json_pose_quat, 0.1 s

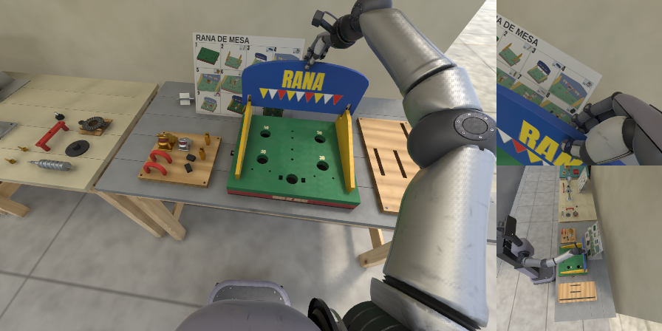R 704 -153 231, 4 40 -92, 99 -12 0, 7, tips 12 28 105, 20 48 105, 5 48 106, -9 37 47. Base. Camera 125 1 527, 58 2 -82, 3 -100 0
{"arm": {"position": [0.704, -0.153, 0.231], "rotation": [0.137, -0.733, -0.649, -0.151], "gripper": 0.007, "thumb": [0.012, 0.028, 0.105], "index": [0.020, 0.048, 0.105], "middle": [0.005, 0.048, 0.106], "ring": [-0.009, 0.037, 0.047]}, "base": [0.000, 0.000, 0.000]}

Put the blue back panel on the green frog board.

{"arm": {"position": [0.703, -0.153, 0.225], "rotation": [0.137, -0.734, -0.648, -0.152], "gripper": 0.000, "thumb": [0.014, 0.043, 0.100], "index": [0.019, 0.041, 0.103], "middle": [0.004, 0.039, 0.102], "ring": [-0.009, 0.036, 0.047]}}
